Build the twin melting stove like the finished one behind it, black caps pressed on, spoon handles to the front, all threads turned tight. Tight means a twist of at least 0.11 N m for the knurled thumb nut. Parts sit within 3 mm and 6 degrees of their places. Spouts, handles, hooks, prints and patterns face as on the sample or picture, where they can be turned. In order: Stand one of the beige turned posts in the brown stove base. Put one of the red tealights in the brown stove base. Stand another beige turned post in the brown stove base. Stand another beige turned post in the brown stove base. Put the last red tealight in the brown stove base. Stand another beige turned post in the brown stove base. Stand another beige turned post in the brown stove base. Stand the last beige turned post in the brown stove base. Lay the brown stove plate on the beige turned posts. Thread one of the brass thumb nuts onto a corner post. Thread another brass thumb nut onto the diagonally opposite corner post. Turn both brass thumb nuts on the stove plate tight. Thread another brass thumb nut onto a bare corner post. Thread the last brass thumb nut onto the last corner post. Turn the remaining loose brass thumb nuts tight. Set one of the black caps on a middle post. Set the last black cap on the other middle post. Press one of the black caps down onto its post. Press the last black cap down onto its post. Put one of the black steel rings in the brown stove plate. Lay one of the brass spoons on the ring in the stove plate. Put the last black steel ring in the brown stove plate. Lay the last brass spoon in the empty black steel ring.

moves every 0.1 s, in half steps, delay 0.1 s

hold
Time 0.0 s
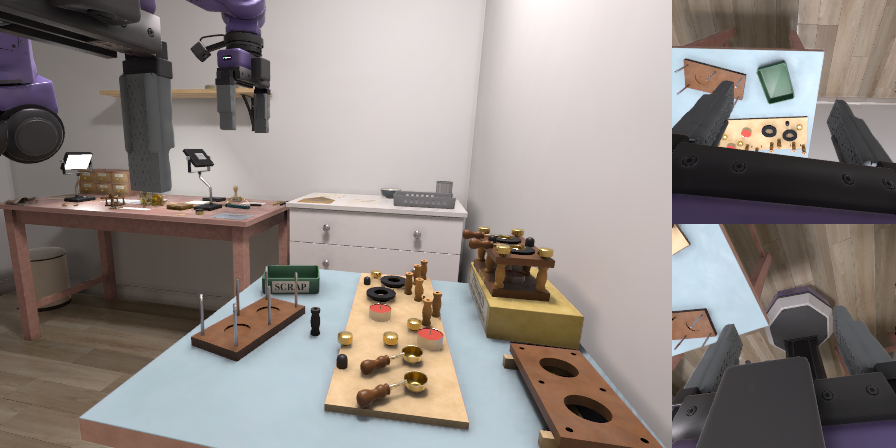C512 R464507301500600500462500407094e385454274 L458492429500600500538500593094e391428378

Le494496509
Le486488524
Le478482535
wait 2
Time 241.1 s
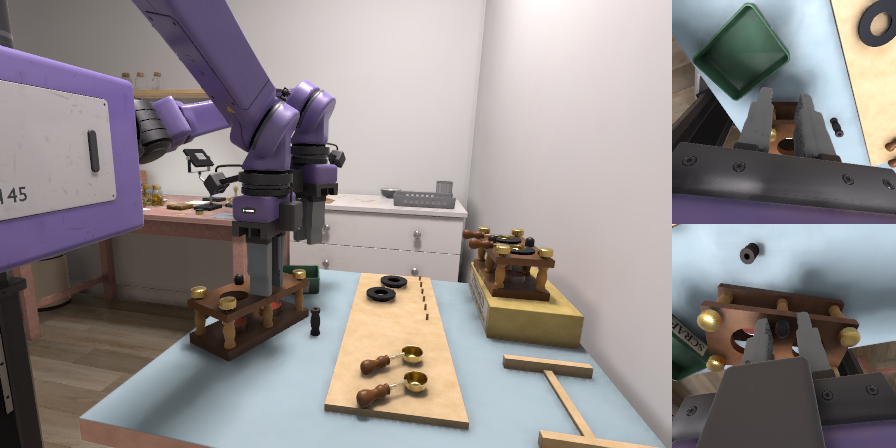C512 R478549372500600500474500403027e449451306 L489540407500600500571500430025e453475482

hold
hold
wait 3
R500496500
R500492500
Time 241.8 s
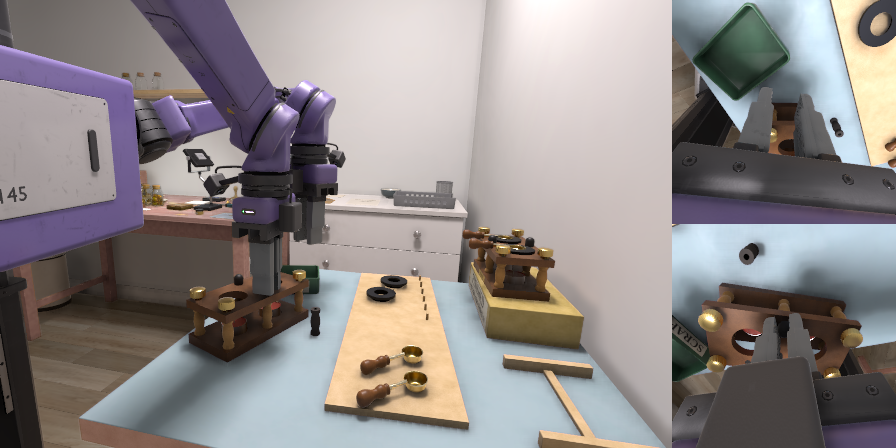C512 R478549372500600500474500403012e449451306 L489540407500600500571500430025e453475482

hold
hold
hold
R500498500
hold
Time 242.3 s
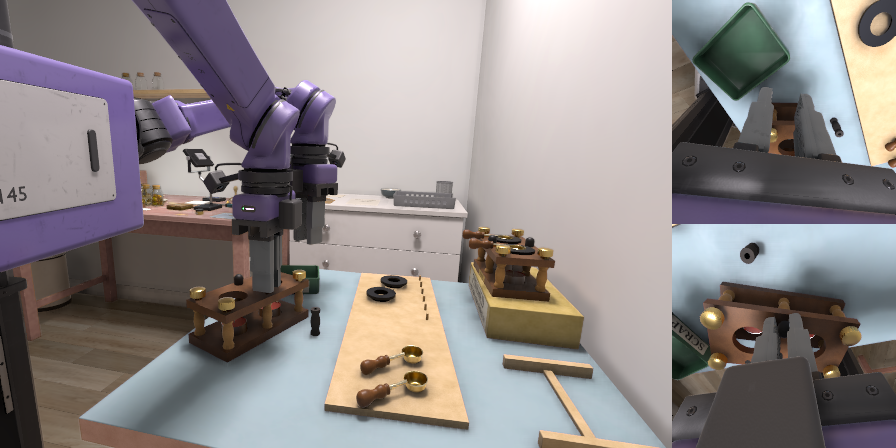C512 R478548372500600500474500403012e449450306 L489540407500600500571500430025e453475482

hold
R500492500
R500482500
R500466500
R500454500
R500460500
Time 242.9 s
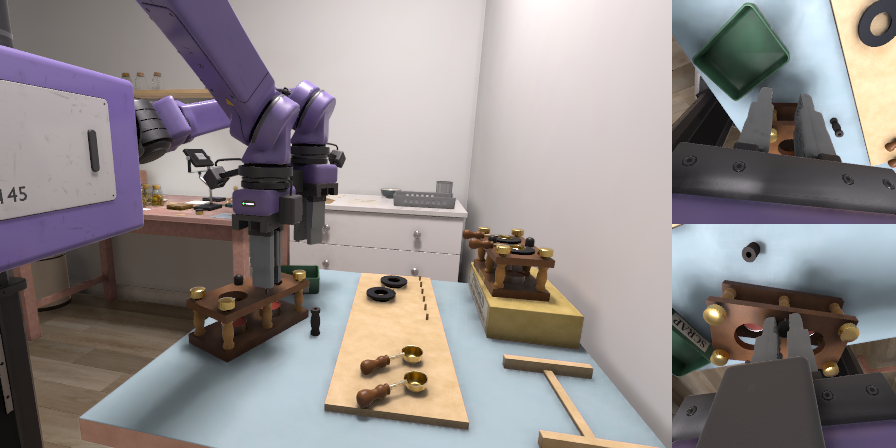C512 R478546372500600500474500403012e448449305 L489540407500600500571500430025e453475482

hold
hold
hold
hold
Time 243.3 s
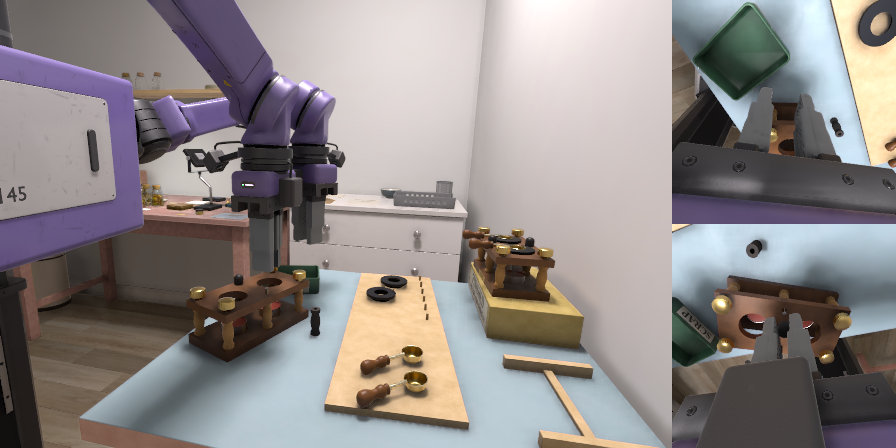C512 R478540372500600500474500403012e446447304 L489540407500600500571500430025e453475482

R498520499e508510502
R498536499e513518506
R498544499e515520507
R500536500e512514508
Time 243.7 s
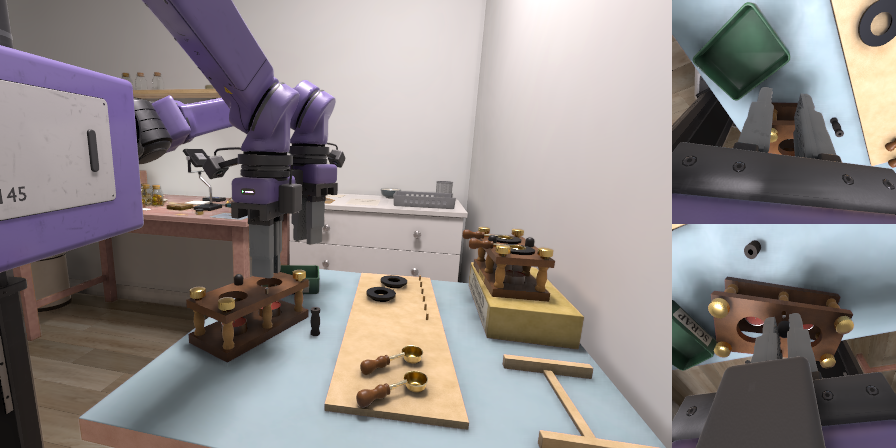C512 R478544372499600500474500403012e447448305 L489540407500600500571500430025e453475482

R500530500e510512507
R500526500500500500512e508510506
R500520500e506508505
R500512500e504504502
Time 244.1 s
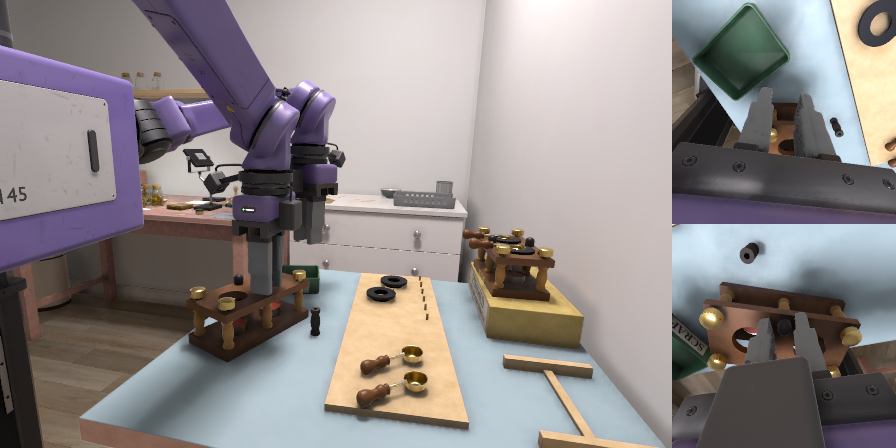C512 R478549372499600500474500403024e449450306 L489540407500600500571500430025e453475482

Re502502501
R498498499
R499480497
R499462497501500498476
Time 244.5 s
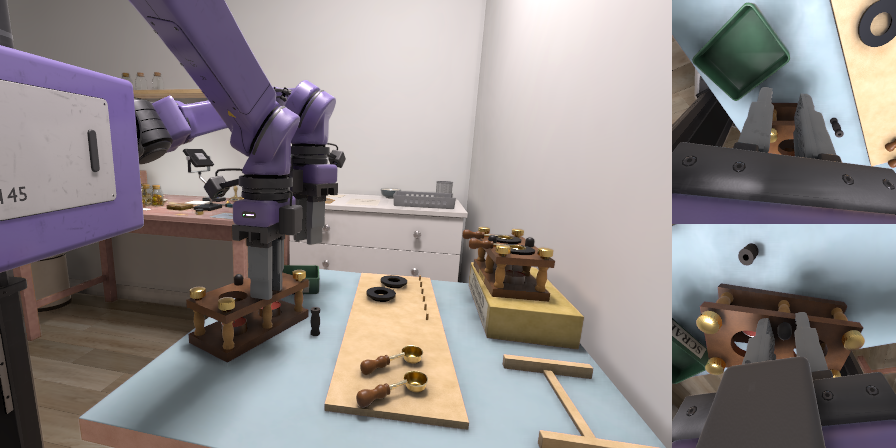C512 R478550372499600500474500403024e450451306 L489540407500600500571500430025e453475482

R499462497
R499474497
hold
hold
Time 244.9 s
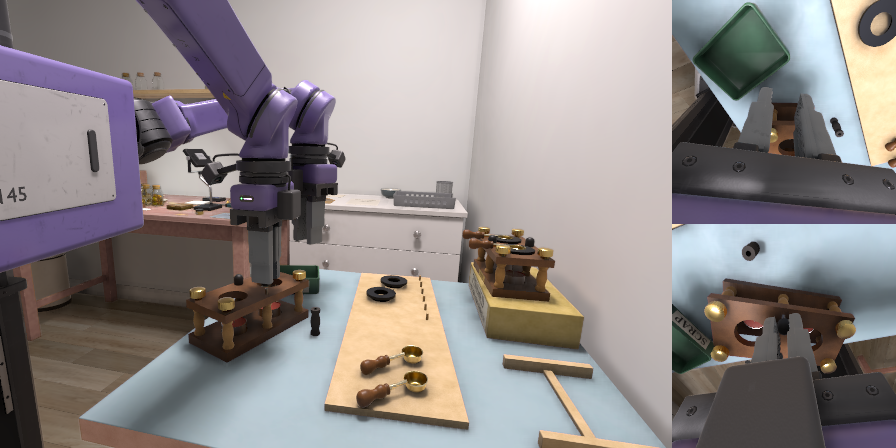C512 R477544372500600501474501403012e447448305 L489540407500600500571500430025e453475482

R499502497
R500506496
R498512495
R499516497
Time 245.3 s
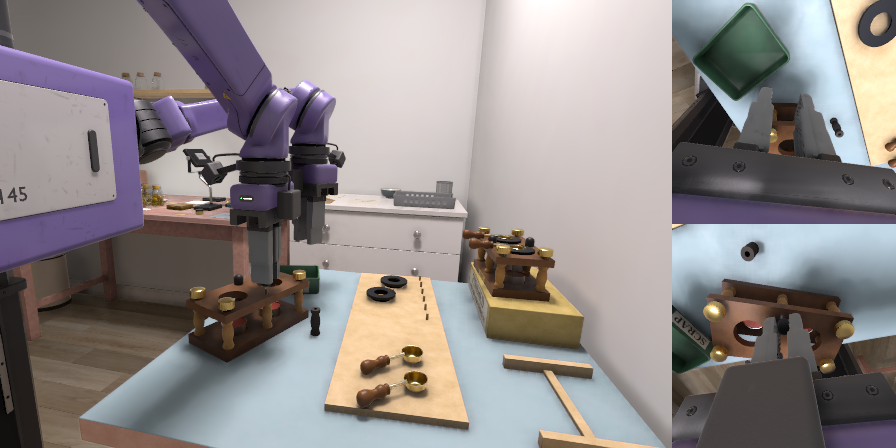C512 R477545371500600501474501403012e447448305 L489540407500600500571500430025e453475482

R498520499
R500522500e510512502
R500526500e512514503
R500530500499500502500e512516503
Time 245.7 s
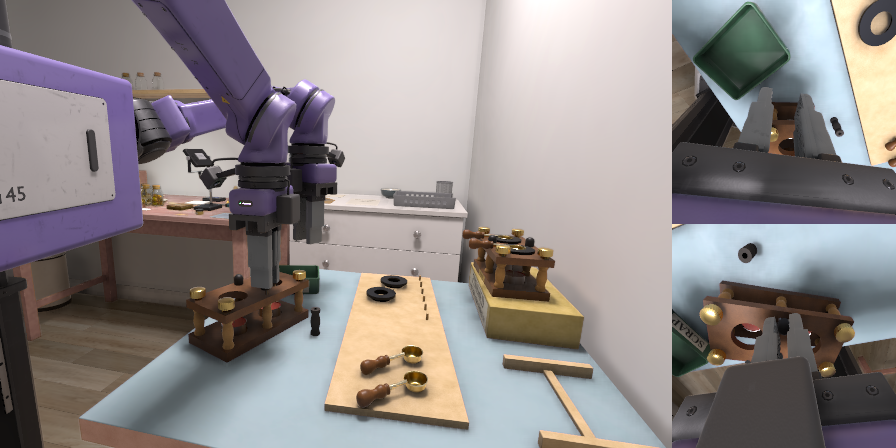C512 R477546371501600501474501403012e448449305 L489539407500600500571500430025e453475482

R500530500
hold
R498520499
hold
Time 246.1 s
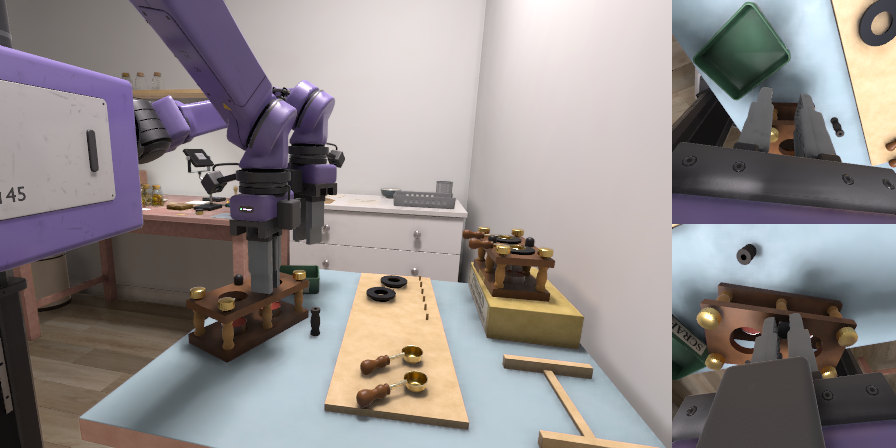C512 R477548371500600501474501403012e449450305 L489540407500600500571500430025e453475482

hold
hold
R498496499
R498480499499500502512
R498476499
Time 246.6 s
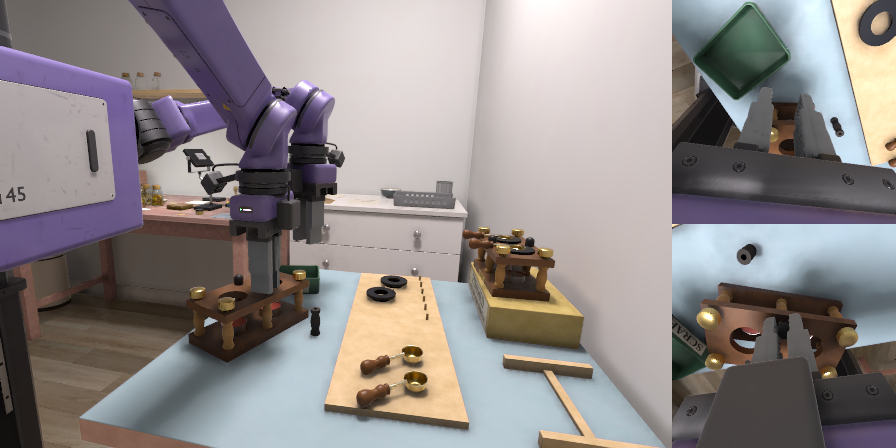C512 R477548371500600501474501403012e449450305 L489540407500600500571500430025e453475482

hold
hold
R500498500
R503506503
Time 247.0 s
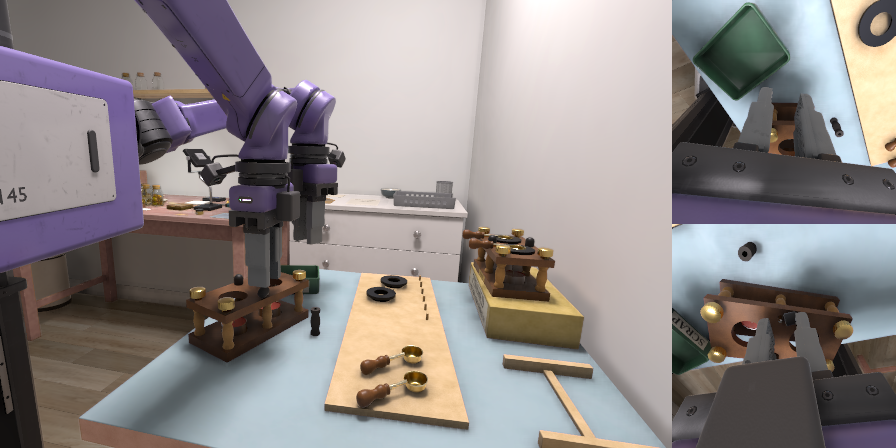C512 R477545371500600500474500403024e447448304 L489540407500600500571500430025e453475482

R503514508
R501520507
R500524504
R501518503
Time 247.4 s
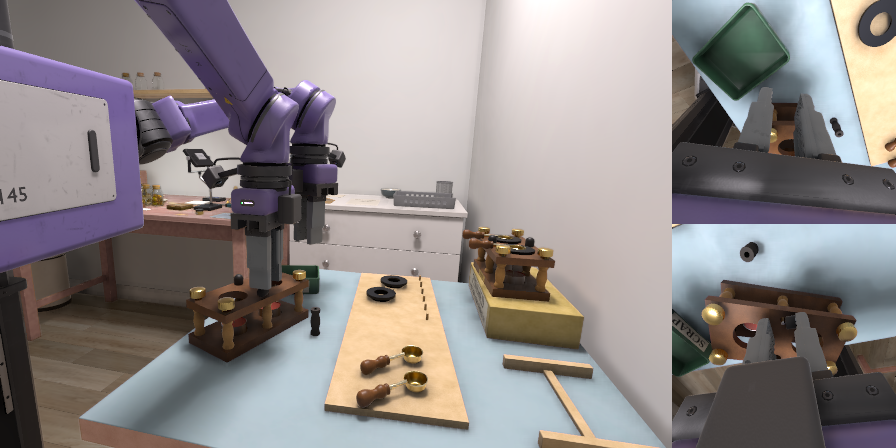C512 R477546372500600500474500403024e448449306 L489540407500600500571500430025e453475482

R500518500500500500475
hold
R500516504
Re507510499
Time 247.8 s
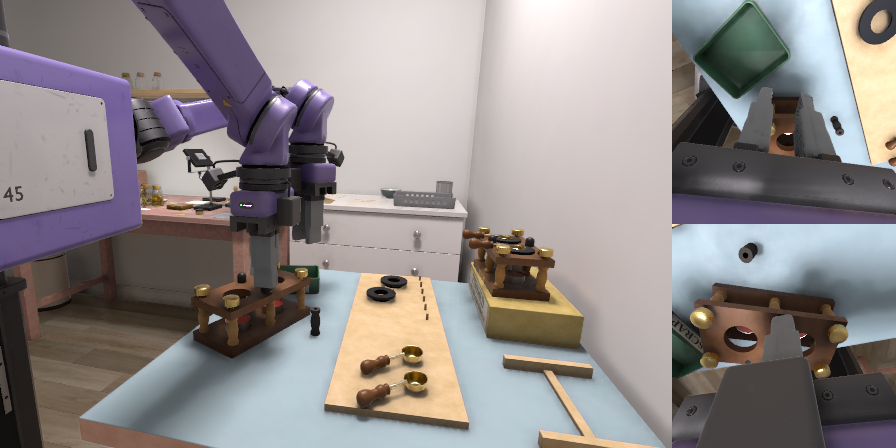C512 R477547372500600500474500404000e448449306 L489539406500600500571500430025e453475482

hold
hold
hold
hold
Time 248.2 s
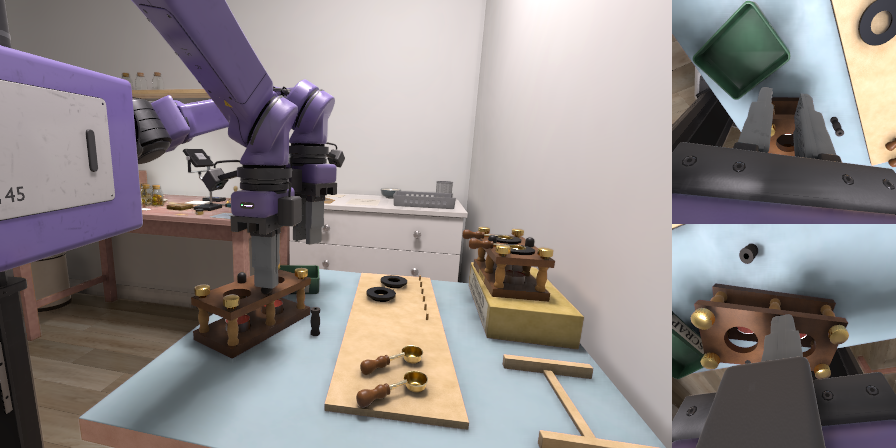C512 R478547372500600500474500404000e448450306 L489539407500600500571500430025e453475482

R500512504
R500508504
hold
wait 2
R499504502
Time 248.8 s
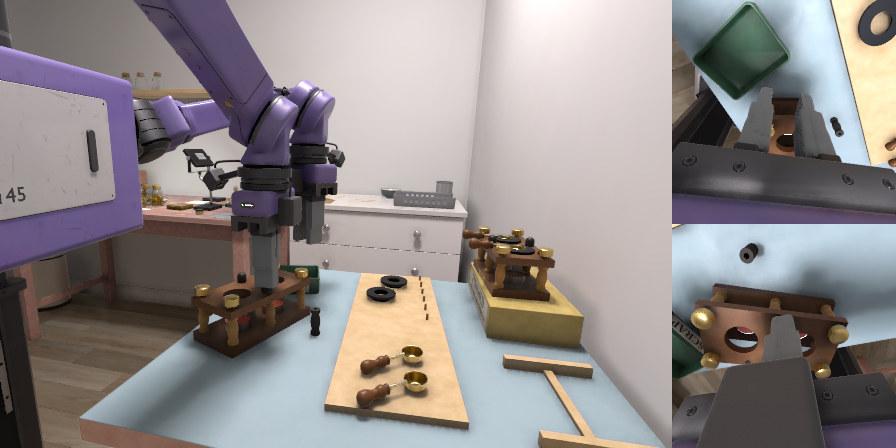C512 R478547372500600500474500404000e448450306 L489540407500600500571500430025e453475482

R500500500
R500496500
R500494500
R500486500
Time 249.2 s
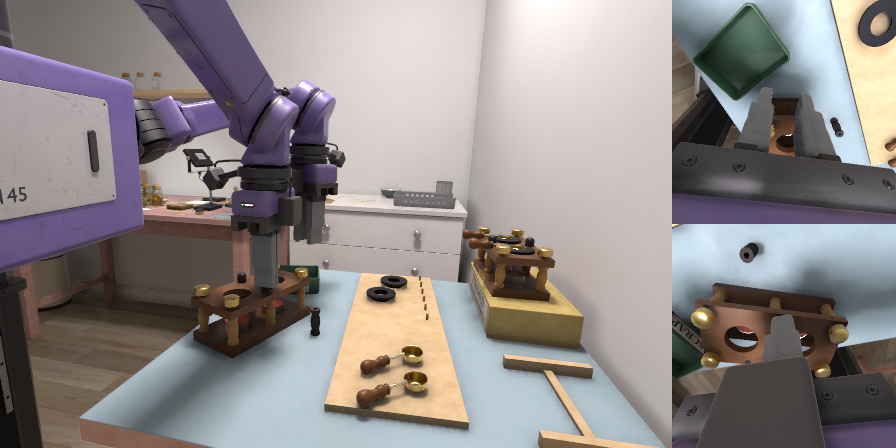C512 R478547372500600500474500403000e448449305 L489540407500600500571500430025e453475482

R500478500
R500464500
R500458500500500500528
R501464498
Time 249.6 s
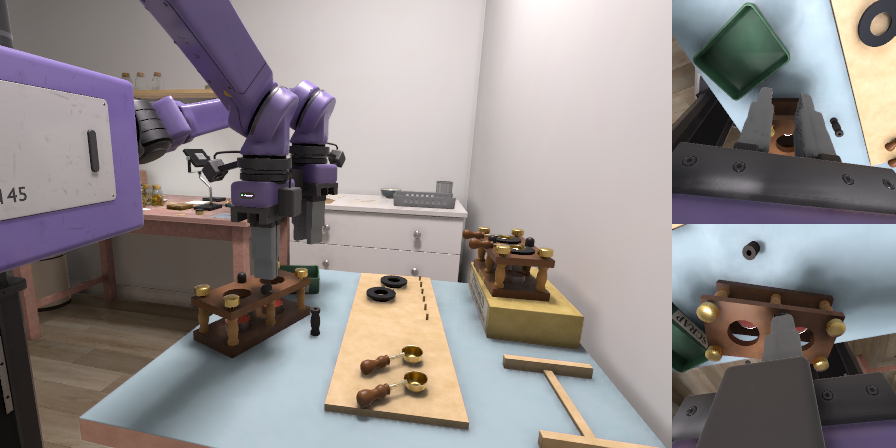C512 R477544372500600500474500403000e447448305 L489540407500600500571500430025e453475482

hold
hold
hold
hold
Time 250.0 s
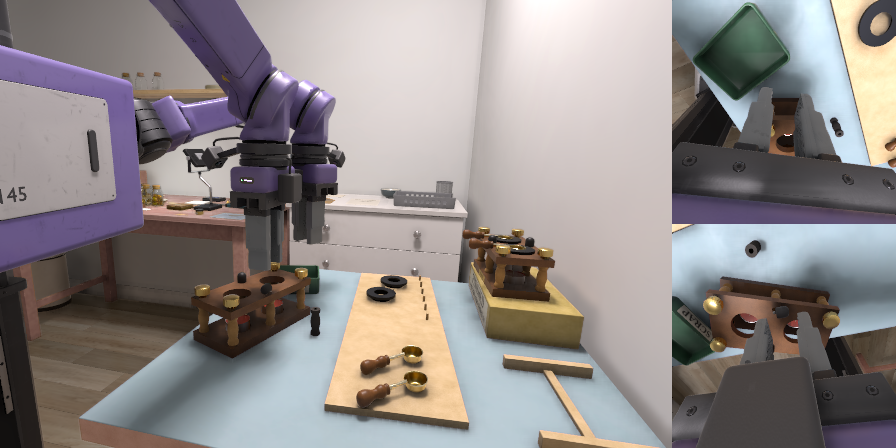C512 R478539372500600500474500403028e446446304 L489540407500600500571500430025e453475482

R499500502508486497494e506510477
R499500502516474494500
R499502502522462490500
R500504500523458489500
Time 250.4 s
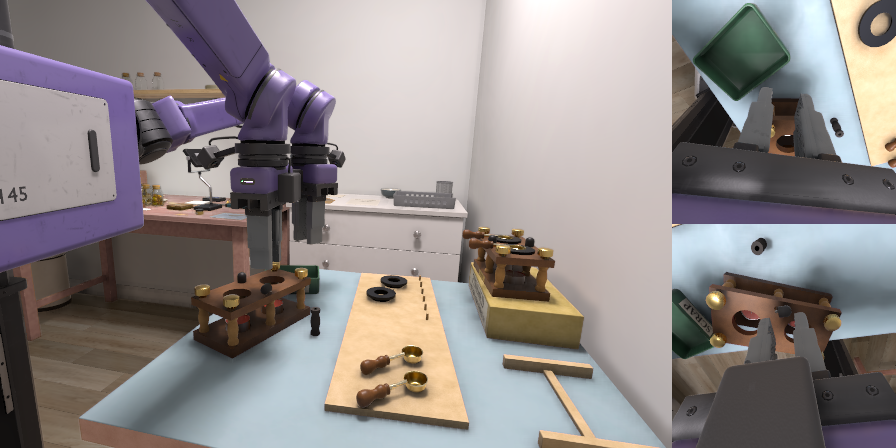C512 R478539372501600505482505402022e446447301 L489540407500600500571500430025e453475482

R499504502524456487500
R498504504524456487500e507530437
R498504504523458484500
R499504502524458482500
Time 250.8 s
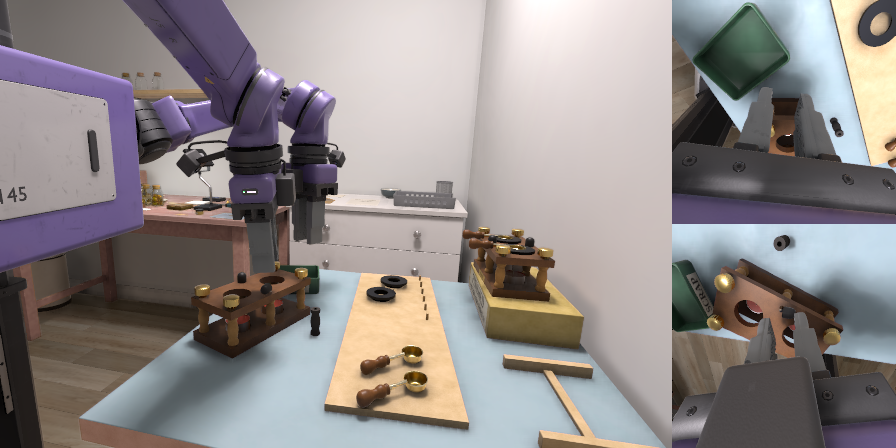C512 R477540372506598518506518402022e447450292 L489540407500600500571500430025e453475482

R499504502522460481500
R499504502523460480500e501540441
R501502503521460479500
R501502503522460477500
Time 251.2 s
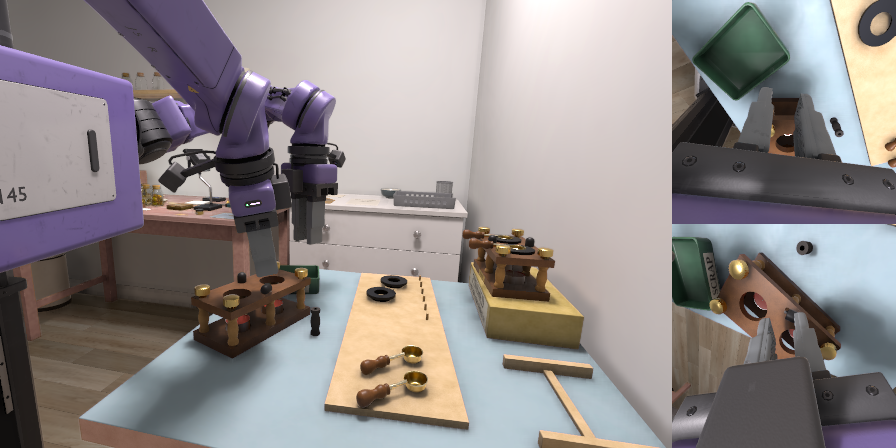C512 R477540373510594532530528409022e448455283 L489540407500600500571500430025e453475482

R501502503520460476500
R499502502521462474500
R499502502522462473500
R498502504520462472500
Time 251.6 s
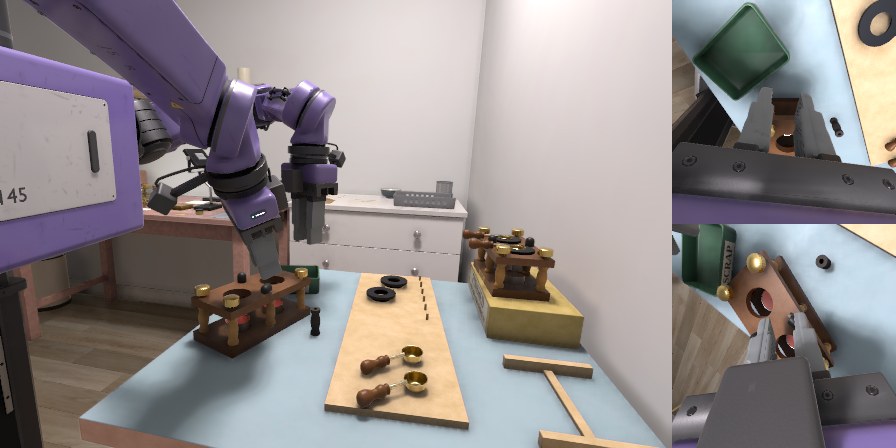C512 R478541373513589543550532419022e447462274 L489540407500600500571500430025e453475482

R501500503519464469500e491546452
R501500503519464469500
R501500503519466469500
R499500502518466466500
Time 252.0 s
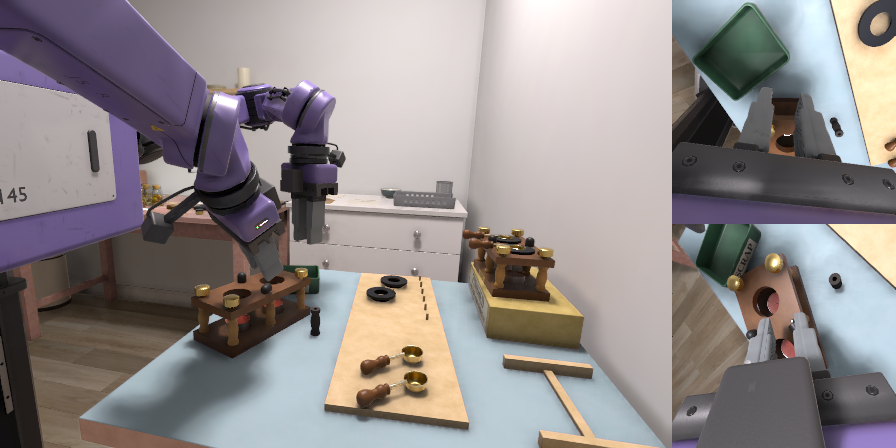C512 R478541373517580557572529437022e446469267 L489540407500600500571500430025e453475482

R499502502518468466500
R499502502517468464500
R499502502517470464500
R499500502518470462500
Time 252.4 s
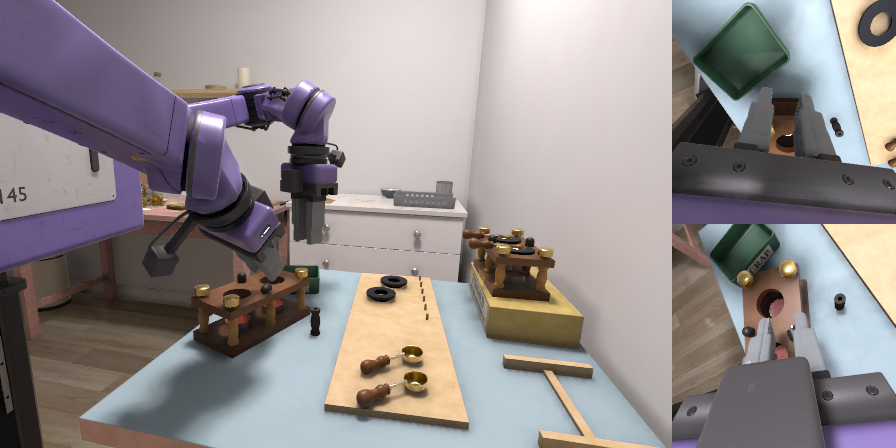C512 R478541374520571568587519454022e444476261 L489540407500600500571500430025e453475482

R500500500516472461500
R498502499515474463500
R498502499511482472500
hold
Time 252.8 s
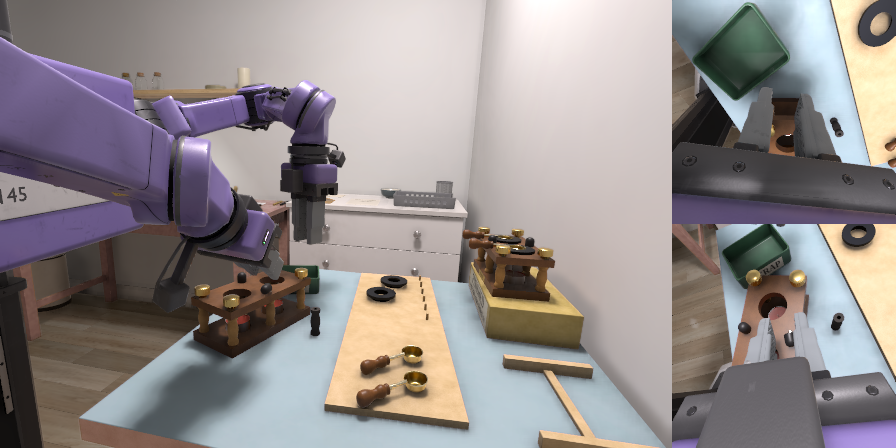C512 R478541374523560577595503469022e441482256 L489540407500600500571500430025e453475482

R500500500
hold
hold
R500516500
R503530499
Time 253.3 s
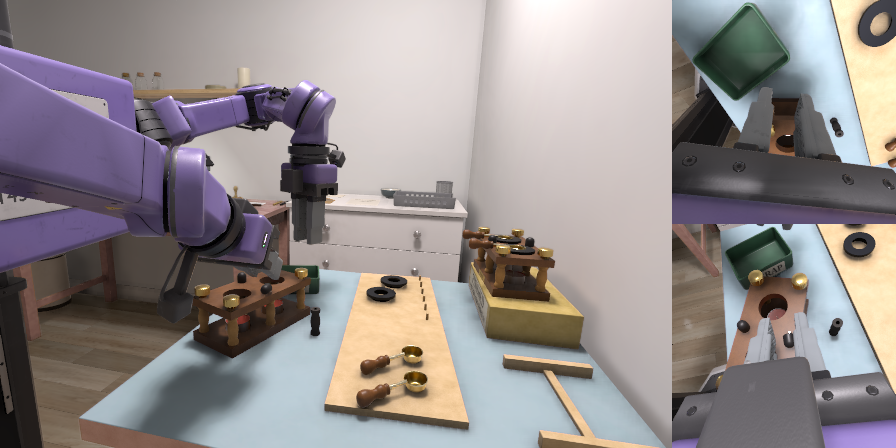C512 R478541374523557578596500472022e440484255 L489540407500600500571500430025e453475482

R501536498
R501530498
R500518500
hold
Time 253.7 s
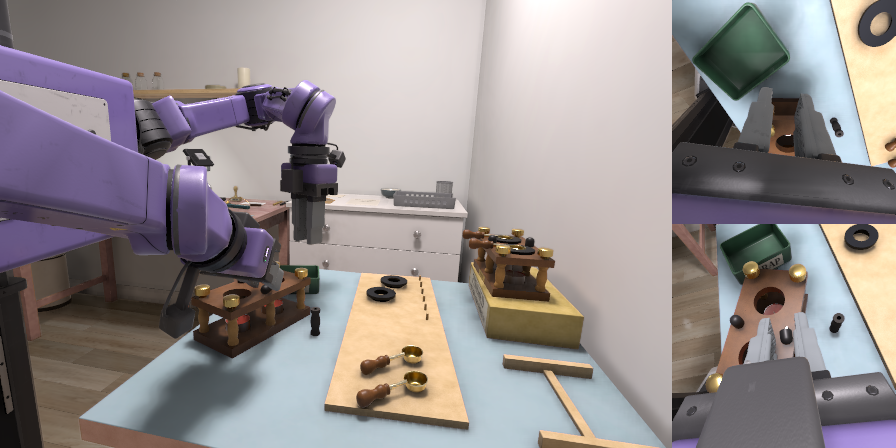C512 R478545374523557578596500472022e441487255 L489540407500600500571500430025e453475482

hold
R500500500500500500478
hold
hold
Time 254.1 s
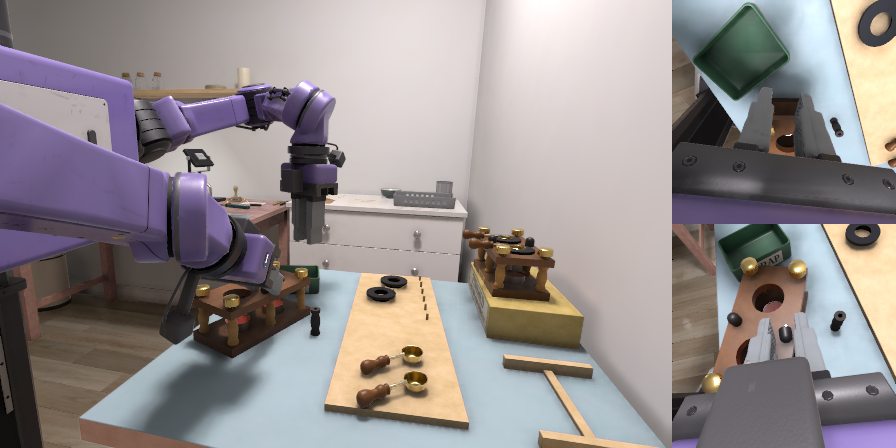C512 R478547374523557578596500472017e441488255 L489540407500600500571500430025e453475482

hold
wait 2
R498488499e495500496
R498476499501502503500
R496472498500506515500
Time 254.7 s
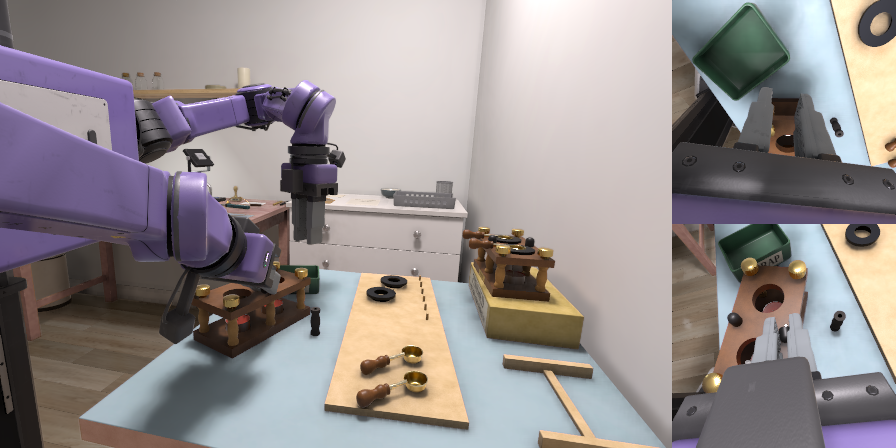C512 R478546374523557578596500472012e441487255 L489540407500600500571500430025e453475482

R498476499496512531500
R498484499495518544500
R498488499494520550500
R498490499494522550500
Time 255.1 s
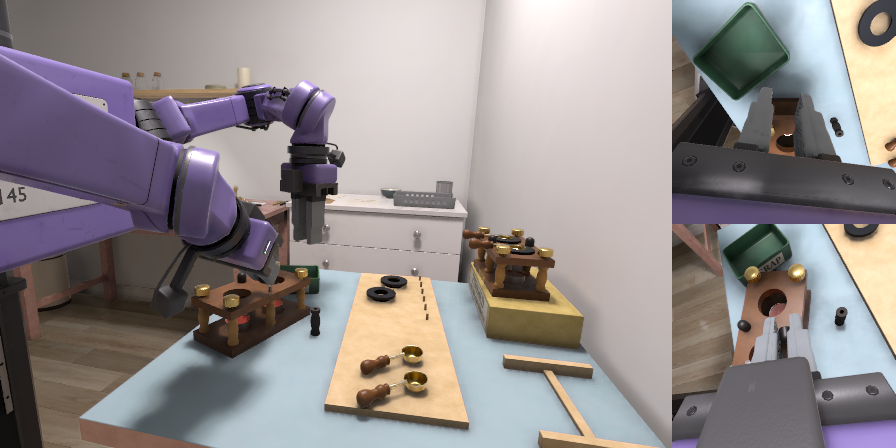C512 R477543373519562576593515465012e441483256 L489540407500600500571500430025e453475482

R500490500492524549500e512484517
R500490500490524550500e515486520
R502492501490526550500
R503494499490526550500
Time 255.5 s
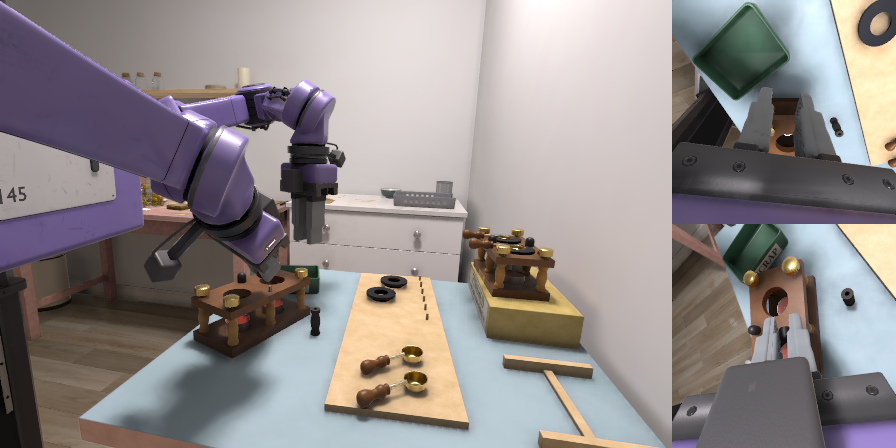C512 R477541373510569571580537453012e443479258 L489540407500600500571500430025e453475482

R503494499489526548500
R505494498487526547500
R504496500487526547500
R506498501485528546500
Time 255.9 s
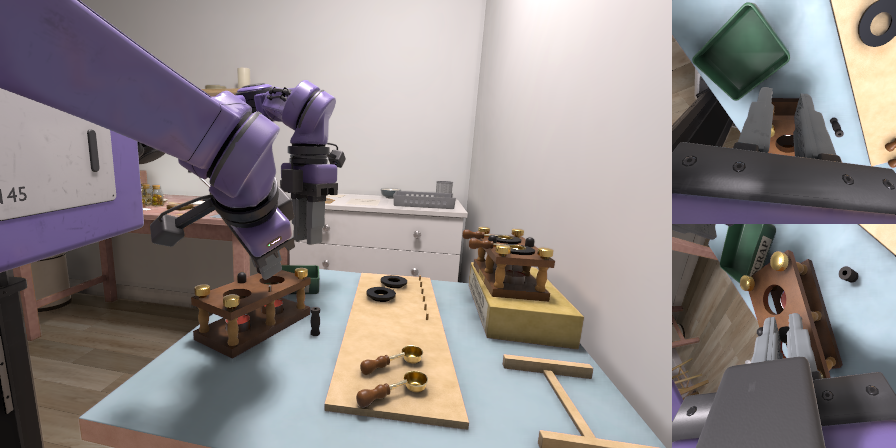C512 R478540373501575566560552440012e445476262 L489540407500600500571500430025e453475482

R504500500485530546500
R507500499483530545500
R505500498482530544500e517484534
R507502499480530544500
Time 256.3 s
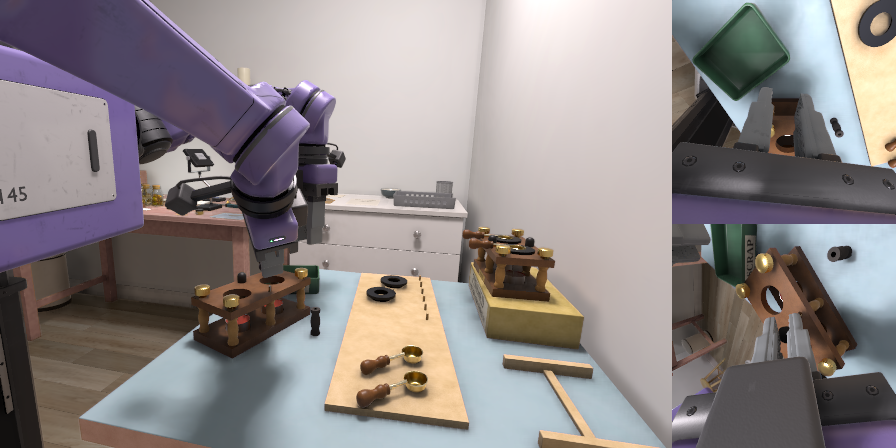C512 R479540373491579560535559427012e448472267 L489540407500600500571500430025e453475482

R507502499480530544500
R507502499479530541500
R505502498479530541500
R505502498477530540500
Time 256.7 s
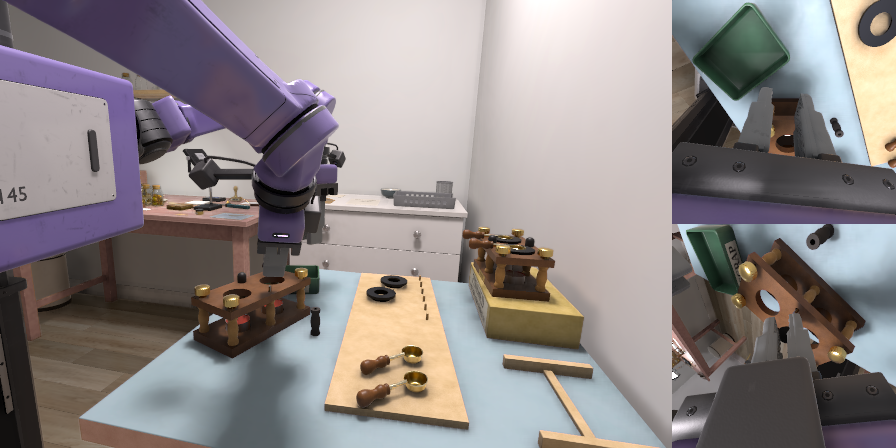C512 R480540373483582554511556418012e451470273 L489540407500600500571500430025e453475482

R505504498475532539500
R507504499473532538500
R507504499473532538500
R507504499473532538500
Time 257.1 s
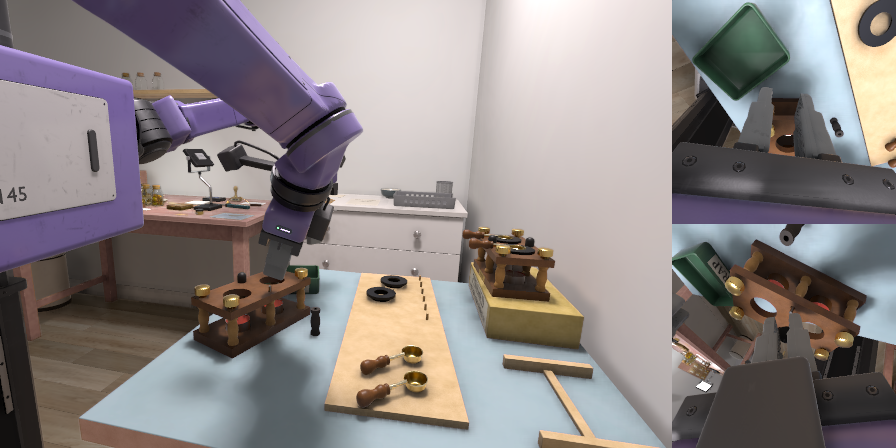C512 R481541373472584546482543411012e453467280 L489540407500600500571500430025e453475482

R507506499472532538500e515498544
R505506498470532537500
R503510497470532537500
R502512496469530534500
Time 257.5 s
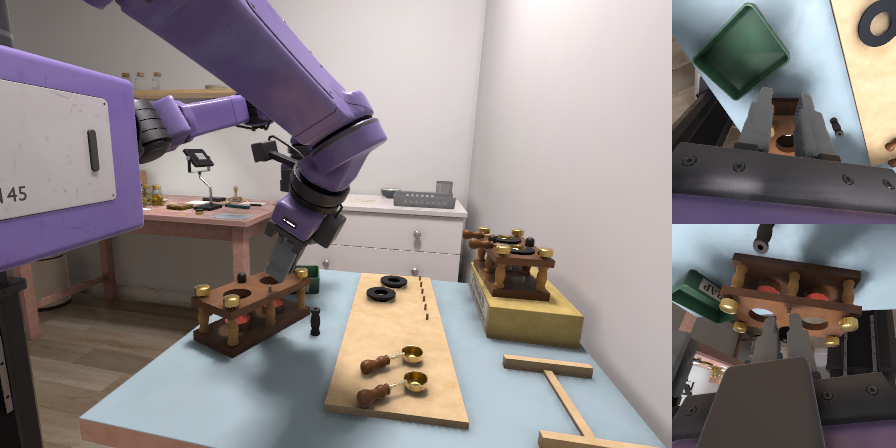C512 R482542372462584539459523411012e455466288 L489540407500600500571500430025e453474482

R501514498470530532500
R499510497476520522500
hold
R498502499496504505500
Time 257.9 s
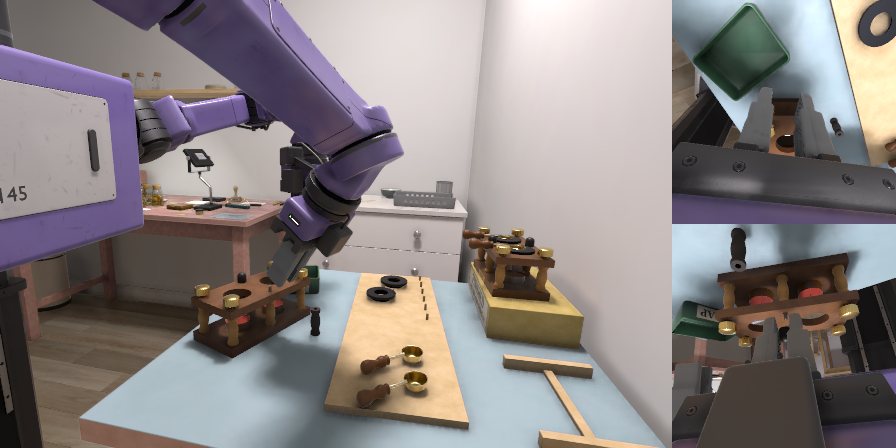C512 R482544372453582532445501417012e457466295 L489540407500600500571500430025e453474482

R500500500
hold
hold
R490504507
R482508511
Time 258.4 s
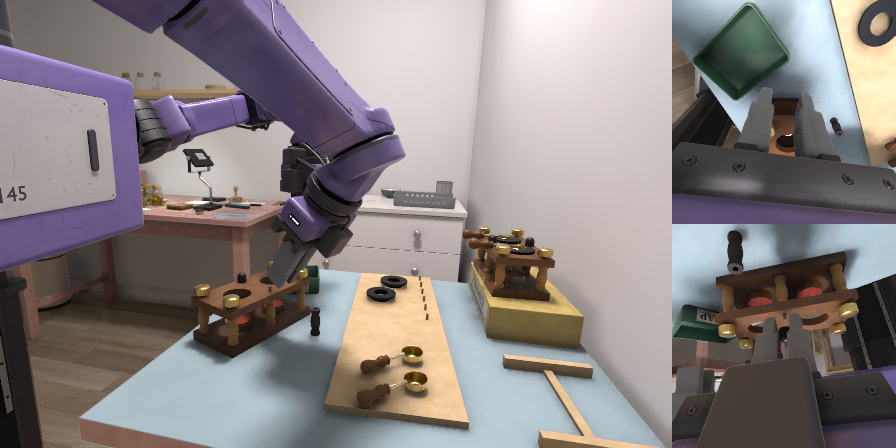C512 R482544372453582532444500417012e457466296 L489540407500600500571500430025e453474482

R482512511
R488514508
R494514504
R497514501
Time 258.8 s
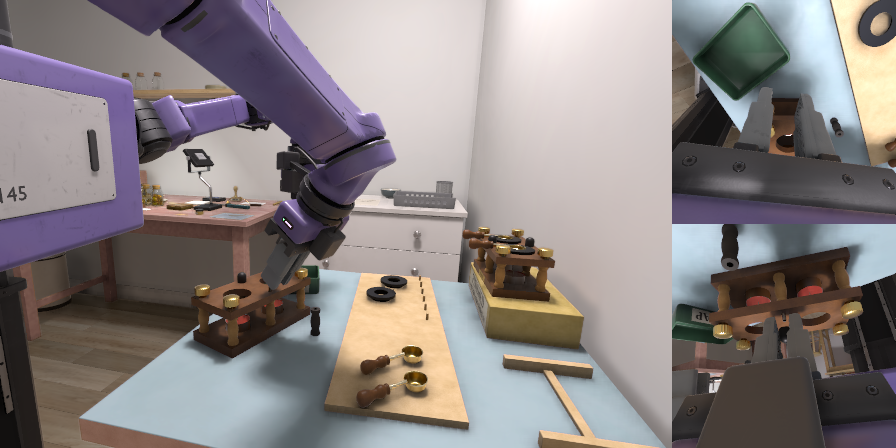C512 R480546374453582532444500417012e457466297 L489540407500600500571500430025e453474482

R500514500
R500512500
R500510500
hold
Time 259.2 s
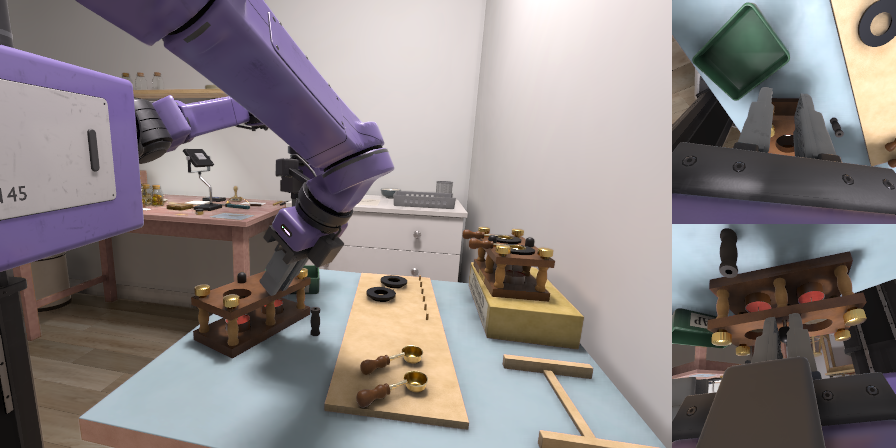C512 R480548374453582532444500417012e458467297 L489540407500600500571500430025e453474482

hold
hold
hold
R500498500500500500513
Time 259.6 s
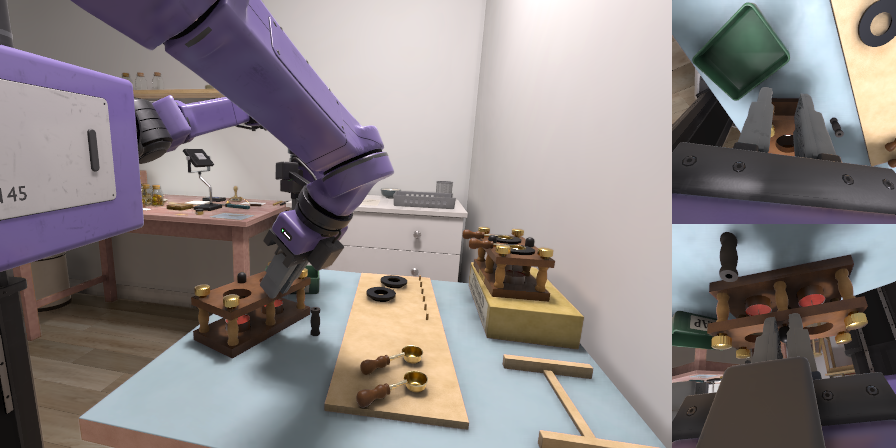C512 R480549374453582532444500417012e458467297 L489540407500600500571500430025e453474482

hold
hold
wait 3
R498492499492500488500
R496486498484500477500
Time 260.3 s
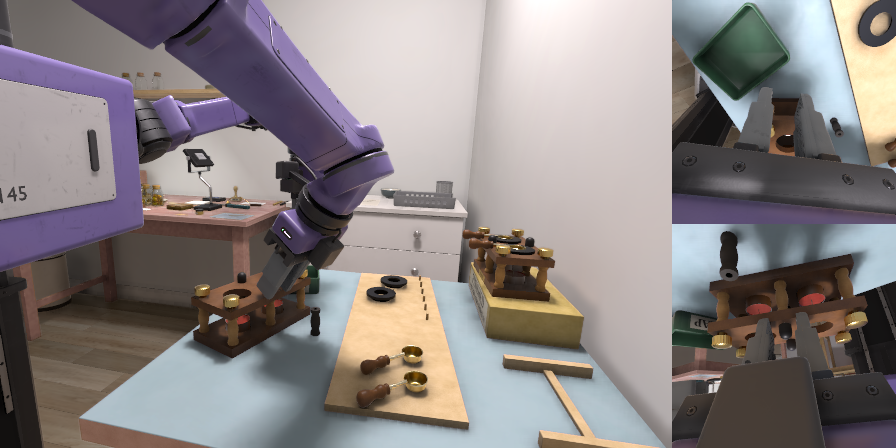C512 R480548374453582532444500417025e458467297 L489540407500600500571500430025e453474482

R496480500478500468500e471434520
R494482499475500464500
R494484499475500464500
R495486497475500464500
